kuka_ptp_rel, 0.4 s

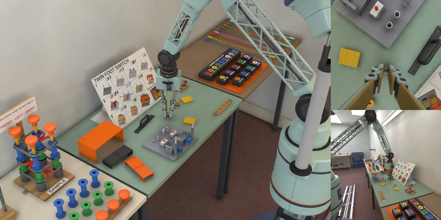R joints -4 45 112 -1 23 -113, 743 51 41, 0 0 -100, 88 47 0, 14. Torso joints 154. Base. Camera -326 1623 1443, 46 -66 -59, -82 -57 1

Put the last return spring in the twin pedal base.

PTP_REL {A1 -0.86, A2 -2.19, A3 0.14, A4 0.00, A5 2.06, A6 0.85}
GRIP(11.5)
